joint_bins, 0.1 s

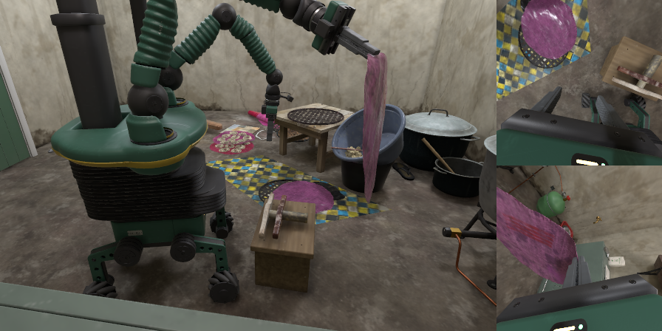R joints -29 13 -30 97 -66 48 2, 605 -362 901, 54 -73 -42, 26 -33 91, 2. L joints 9 41 1 104 -3 38 -16, 476 262 492, -7 1 -100, -17 -98 0, 79. Torso joints 280. Base. Camera 264 -1059 972, 7 90 -43, 100 -9 -2

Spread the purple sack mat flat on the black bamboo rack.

128 127 128 129 128 128 128 0 128 127 128 129 128 128 128 184 128 132 151 132
